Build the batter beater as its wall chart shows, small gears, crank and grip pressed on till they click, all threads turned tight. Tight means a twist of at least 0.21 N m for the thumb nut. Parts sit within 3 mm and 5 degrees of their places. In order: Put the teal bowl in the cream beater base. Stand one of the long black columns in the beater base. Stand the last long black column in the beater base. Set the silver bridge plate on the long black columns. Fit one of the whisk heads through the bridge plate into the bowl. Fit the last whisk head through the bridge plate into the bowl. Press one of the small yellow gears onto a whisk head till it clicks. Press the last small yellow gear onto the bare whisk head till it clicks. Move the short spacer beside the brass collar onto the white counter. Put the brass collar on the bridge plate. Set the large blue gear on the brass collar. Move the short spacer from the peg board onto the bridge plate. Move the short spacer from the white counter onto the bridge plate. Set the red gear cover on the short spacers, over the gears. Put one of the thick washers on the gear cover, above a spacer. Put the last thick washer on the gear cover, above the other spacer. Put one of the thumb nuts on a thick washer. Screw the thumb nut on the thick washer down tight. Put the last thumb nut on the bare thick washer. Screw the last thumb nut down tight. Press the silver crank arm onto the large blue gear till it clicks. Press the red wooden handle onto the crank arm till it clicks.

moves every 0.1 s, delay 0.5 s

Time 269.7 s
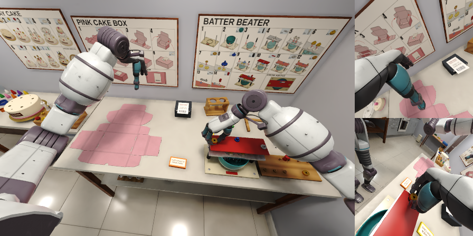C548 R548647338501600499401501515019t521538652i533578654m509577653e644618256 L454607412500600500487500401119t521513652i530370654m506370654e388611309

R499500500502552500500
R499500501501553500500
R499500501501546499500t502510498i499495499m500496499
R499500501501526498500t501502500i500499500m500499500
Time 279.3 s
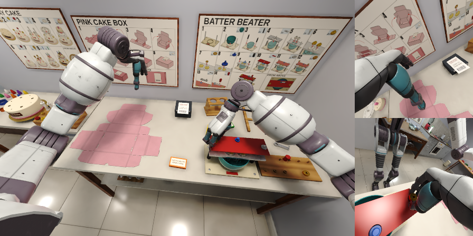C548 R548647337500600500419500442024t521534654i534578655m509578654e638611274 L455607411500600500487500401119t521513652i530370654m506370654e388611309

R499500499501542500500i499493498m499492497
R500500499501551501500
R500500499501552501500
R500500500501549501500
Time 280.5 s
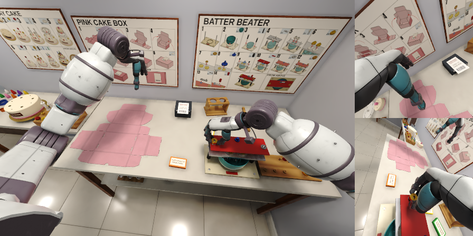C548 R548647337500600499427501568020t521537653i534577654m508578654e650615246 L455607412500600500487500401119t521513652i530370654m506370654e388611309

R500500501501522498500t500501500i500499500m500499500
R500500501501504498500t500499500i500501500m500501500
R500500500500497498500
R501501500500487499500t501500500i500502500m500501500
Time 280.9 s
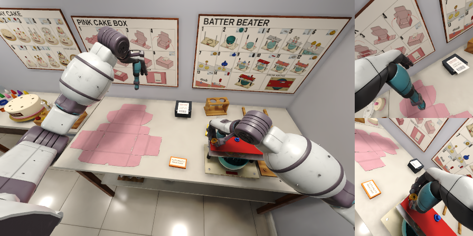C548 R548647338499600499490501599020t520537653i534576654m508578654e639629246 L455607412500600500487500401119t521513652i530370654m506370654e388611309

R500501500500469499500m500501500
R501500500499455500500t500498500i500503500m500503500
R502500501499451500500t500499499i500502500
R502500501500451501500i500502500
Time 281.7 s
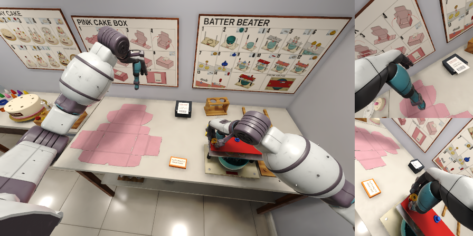C548 R548647338502600500453501588028t521533653i534580654m508581654e646620245 L455607412500600500487500401119t521513652i530370654m506370654e388611309

R500500501498452500500m501501500
R500500500498449500500t501502500i500499500m501500500
R499500500498448500500t500506500i500495500m500496501
R499499501499451500500t500506500i500495500
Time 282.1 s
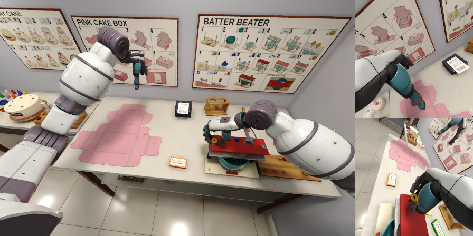C548 R548647338501600501408501539030t521532653i534582654m508583654e651611251 L455607412500600500487500401119t521513652i530370654m506370654e388611309

R499499501499467500500t500502500i500495500m500495500
R499499500498486499500t500502499i500499499m500499499
Rt500508498i499497499m500497499
Rt500516496i499495498m500495498
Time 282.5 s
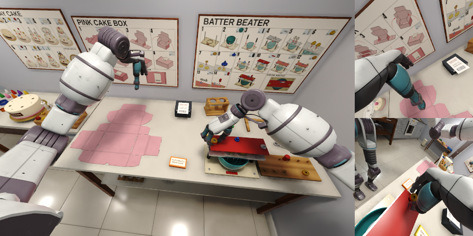C548 R548648338500600501405500468027t522534654i534582655m509583654e643611267 L455607412500600500488500401119t521513652i530370654m506370654e388611309

R500500500500502500500t501520494i499493498m500493497
R500500500500519500500i499493498
R500500499500539500500i499493498m499493497
R500499499501550500500i498492498
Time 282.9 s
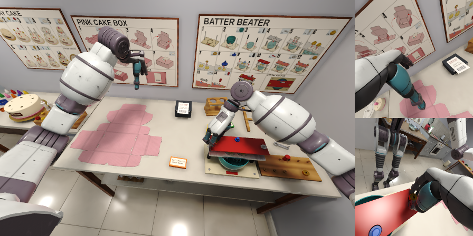C548 R548647338500600500418500442023t522535654i534578654m509579654e638610274 L455607412500600500487500401119t521513652i530370654m506370654e388611309

R500499499501552500500
R499499499501550501500
R499499500502547501500
R499499500502546501500
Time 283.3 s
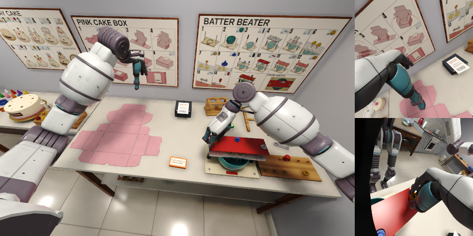C548 R548647338501600499406501467019t522538653i534577654m509577653e642611268 L455607412500600500487500401119t521513652i530370654m506370654e388611309

R499499500502546501500
R499499500502546500500
R499499501502546500500
R499499501502547500500
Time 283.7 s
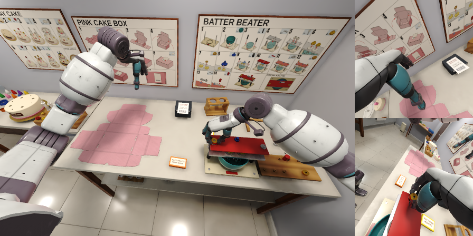C548 R548647338501600498407502538019t520538653i534577654m508577653e650611252 L455607412500600500487500401119t521513652i530370654m506370654e388611309

R500499501501550499500
R500499501501547499500t503513497i499495499m500496499
R500499501501528499500t501504500i500498500m500499500
Rt500499500i500501500m500501500
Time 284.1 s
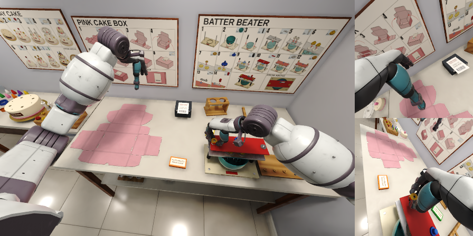C548 R548647338500600499451501587019t520538653i534577654m508577653e648617245 L455607412500600500487500401119t521513652i530370654m506370654e388611309

R500500501500498498500
R500500501500492498500t501500499m500501499
R500500500500475499500t501500500i500501500m500501500
R500500500499458500500t500498500i500504500m500504500
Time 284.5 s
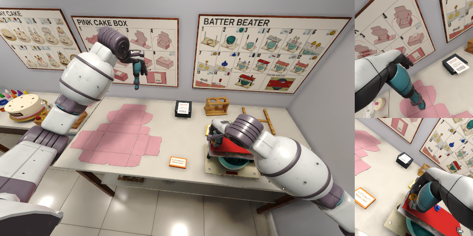C548 R548647337499600500508500600020t520537653i534577654m508577654e636631248 L455607412500600500487500401119t521513652i530370654m506370654e388611309

R501500500499451500500m500504500
R502500501500451501500t499498499m500503500
R501500501499453502500m500501500
R501499501499455502500t501500500i500501500m500500501
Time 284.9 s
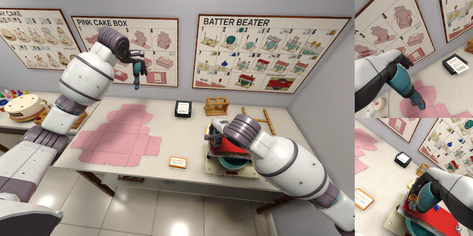C548 R548647338501600500492500600024t521534653i534578654m508579653e639628247 L455607412500600500487500401119t521513652i530370654m506370654e388611309

R500499501499455502500i500502500m501501501
R500500500499454501500e493495525
R500500500498452501500
R500500500498450500500
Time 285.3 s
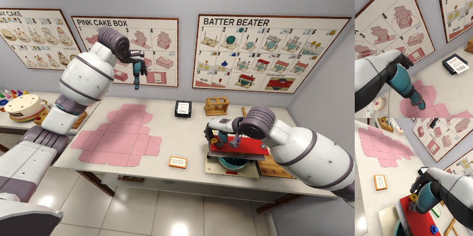C548 R548648338502600500430501571029t520532653i534582654m508582653e651613247 L455607412500600500487500401119t521513652i530370654m506370654e388611309

R500499501499449500500t500503500i500497500m500497500
R499500501498449500500t500505500i500496500m500495500
R499500500498460499500i500496500
R499499500499479499500t500499500i500496500m500495500
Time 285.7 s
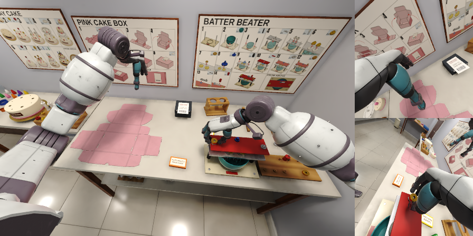C548 R548648337501600501401501512030t521533653i534584654m509583654e649609257 L455607412500600500487500401119t521513652i530370654m506370654e388611309

Rt500499500i500496500
Rt500504499i500499499m500499499
Rt501510498i499497499m500498499
Rt501514497i499496499m500496498
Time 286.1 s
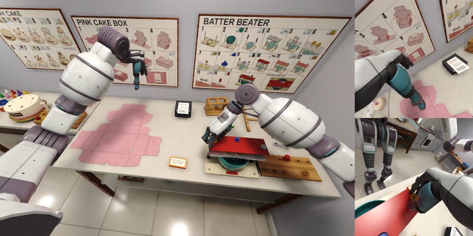C548 R548647337500600501415500447024t521535653i534580654m509579654e640609273 L455607412500600500488500401119t521513652i530370654m506370654e388611309

R500500500499503500500t502514497i499495499m499495498
R500500500500521500500t502514496i499494498m499494497
R500500499500541500500t502515496i499493498m500493497
R500500499501551500500t501516496i499492498
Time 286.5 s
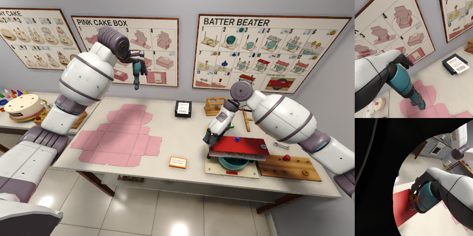C548 R548647338500600501418500442022t521536653i534579654m509577654e639609275 L455607412500600500487500401119t521513652i530370654m506370654e388611309

R500500499501552501500t501517495i499491498m500493498
R500500499501549501500
R500500500501547501500
R499500500502545501500
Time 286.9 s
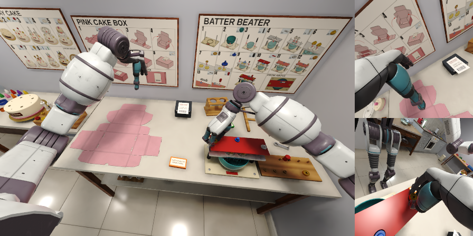C548 R548647337501600499405501469019t522538653i534578654m508576653e643609268 L455607412500600500487500401119t521513652i530370654m506370654e388611309

R499500500502544501500
R500500500502544501500
R499500500502546500500
R499500500501548499500
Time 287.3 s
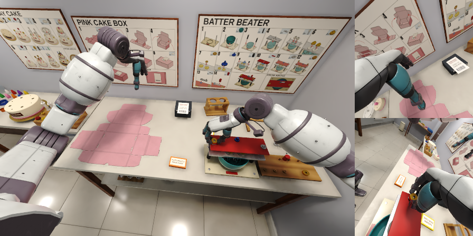C548 R548647338501600498408502539018t520538653i534577654m509576654e651609253 L455607412500600500487500401119t521513652i530370654m506370654e388611309

R499500500501550499500
R499500501501546499500t502512497i498495498m500495498
R499500501501528499500t501504499i500498499m500499499
R499500501500508499500t500499500i500501500m500501500
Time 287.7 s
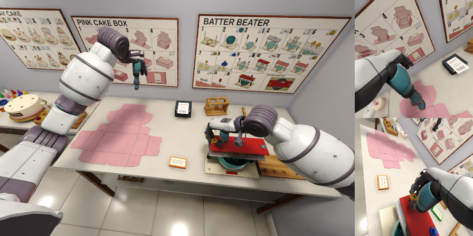C548 R548647338500600499451501587018t520537653i534577654m509576654e650615246 L455607412500600500487500401119t521513652i530370654m506370654e388611309

R500500500500498498500
R500500500500492499500t501500500i500501500m500501500
R500501500500475499500t501500500i500501500m500501500
R500500501500459499500t500497500i500504500m500504500
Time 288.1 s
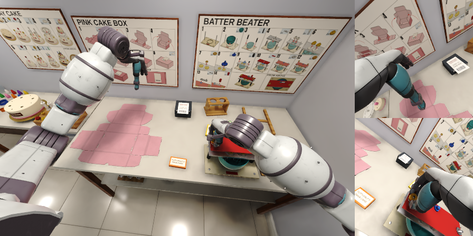C548 R548647337499600500508500600020t520536653i534577654m509576654e637629249 L455607412500600500487500401119t521513652i530370654m506370654e388611309

R501499500500452500500t500496500m500505500
R501500500499452501500t500496500
R501500501499454502500t500499500i500502500
R500500501499455502500m500501500
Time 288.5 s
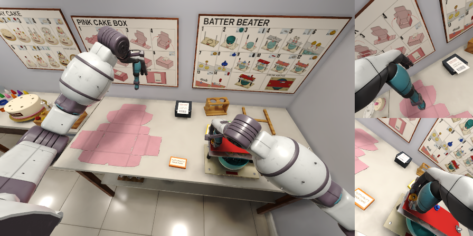C548 R548648337501600500492500600023t520535653i534579654m509578654e641626248 L455607412500600500487500401119t521513652i530370654m506370654e388611309

R501499501499456502500t501501500
R500499501499456501500i499500500
R500500501499455501500m500501500
R500500501498452500500
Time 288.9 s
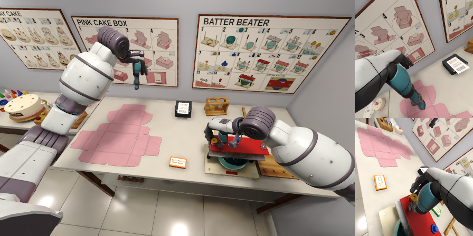C548 R548648337502600500430501572031t520531653i534583654m509583654e652611248 L455607412500600500487500401119t521513652i530370654m506370654e388611309

R500500501498449500500t500503500i500498500m500498500
R499499501498448500500t500505500i500496500m500496500
R499500500498456499500t500505500i500496500
R499499500499475499500t500501500i500496500m500496500
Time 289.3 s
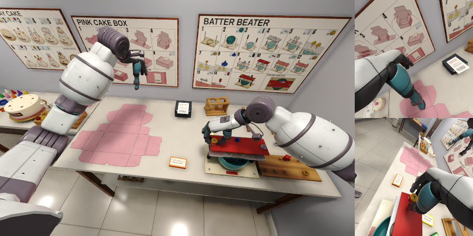C548 R548648338501600501401501516031t521532653i534583654m509583654e651607257 L455607412500600500487500401119t521513652i530370654m506370654e388611309

Rt500499500i500496500m500496500
Ri500501500m500496500
Rt500507498i500498499m500500499
Rt501515496i499496498m500498498
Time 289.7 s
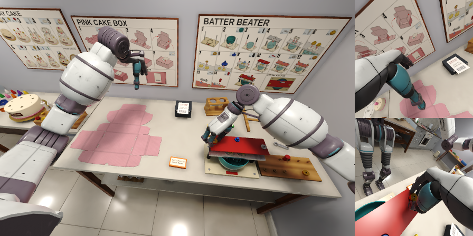C548 R548647337499600501414500448025t521535653i534580654m509580654e641607273 L455607412500600500488500401119t521513652i530370654m506370654e388611309

R500501501499501500500i499494498m500497498
R499500500500517500500t502513497
R499500499500538500500t502513497i499493499m500495499
R500500499501549500500t502515496i499492498m500495498
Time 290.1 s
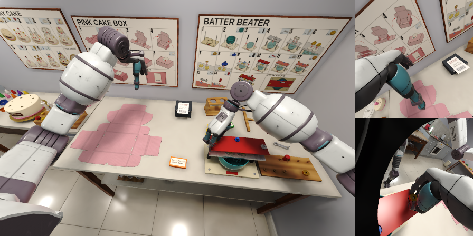C548 R548647338500600500418500442023t521534653i534579654m509577654e640607275 L455607412500600500487500401119t521513652i530370654m506370654e388611309

R500500499501552501500t502517496
R500500499501550501500
R500500499501547501500
R499500500502544501500
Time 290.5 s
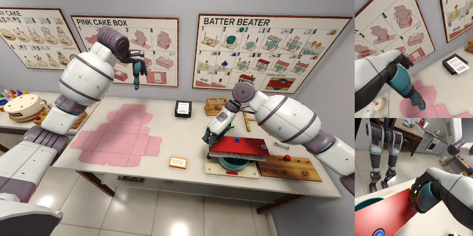C548 R548647337501600499406501465020t521537653i534578654m509576653e644607269 L455607412500600500487500401119t521513652i530370654m506370654e388611309

R499500500502543501500
R499500500502544501500
R499500500502546500500
R499500500502547500500
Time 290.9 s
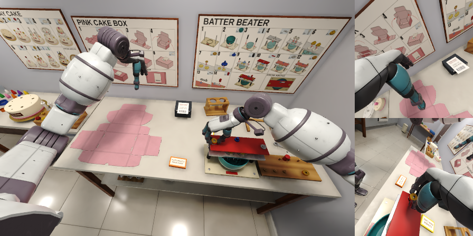C548 R548648338501600498406502535020t520537653i534578654m509577653e652607254 L455607412500600500487500401119t521513652i530370654m506370654e388611309

R499500500501549500500
R499500501501550499500t503514496i499493498
R499500501501535499500t501506498i499497499m500498499
R499500501501513499500t500499500i500501500m500501500
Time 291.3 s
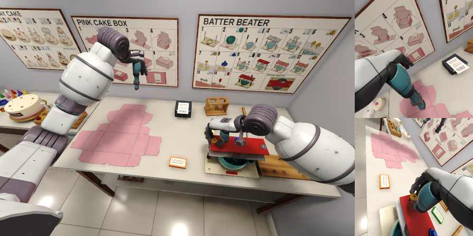C548 R548648338500600499446501584020t520537653i534578654m509577653e651612247 L455607412500600500487500401119t521513652i530370654m506370654e388611309

R499500501501500498500
R500500500501495498500t501500500i500501500m500501500
R500501500500481499500t501500500i500501500m500501500
R500501501499463500500t501499500i500503500m500503500
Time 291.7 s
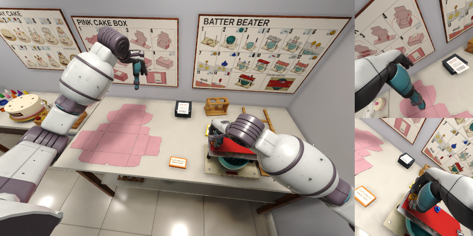C548 R548647337499600499507501600020t520537653i534578654m509577653e639627250 L455607412500600500487500401119t521513652i530370654m506370654e388611309

R501499501500453500500t501497500i500503500m500504500
R502499501500452501500
R501499500499454502500m500501500
R500499501499456502500i500501500
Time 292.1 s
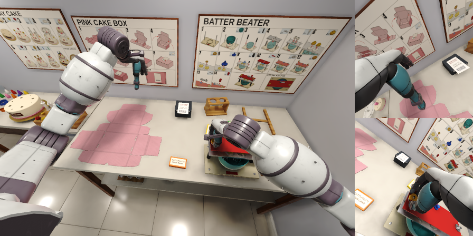C548 R548648337501600500496500600024t520535653i534579654m509579653e641625249 L455607412500600500487500401119t521513652i530370654m506370654e388611309

R500499501499457502500m500501501
R500500501499457501500
R501500501499456501500i500501500
R500500501499453501500
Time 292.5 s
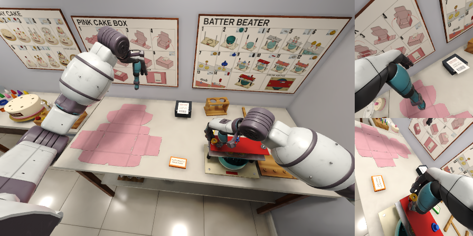C548 R548648337502600500434501575030t521532653i534582654m509582653e652610248 L455607412500600500487500401119t521513652i530370654m506370654e388611309

R500500501498450500500t500502500i500500501m500499500
R499500500498449499500t500505500i500496500m500496500
R499499501499451499500i500495500m500495500
R499499501499467500500t500504500i500494500m500495500
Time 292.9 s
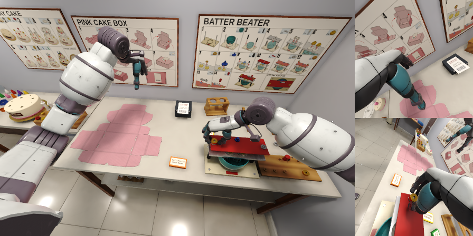C548 R548648337501600501402501522031t521532653i534583654m509583654e652605256 L455607412500600500487500401119t521513652i530370654m506370654e388611309

R499499500498486499500t500499500i500495500m500495500
Rt500503499i499499499m500499499
Rt501511497i499497498m500498498
R500500500500503500500t502518495i499495498m500496497
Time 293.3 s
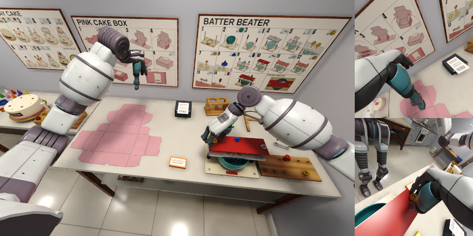C548 R548648337500600501412500453025t521535653i534580655m509580654e643606272 L455607412500600500488500401119t521513652i530370654m506370654e388611309

R500500500500519500500t503519495i499494498m500494498
R500499499500539500500
R500499499501550500500m499494498
R500499499501552501500
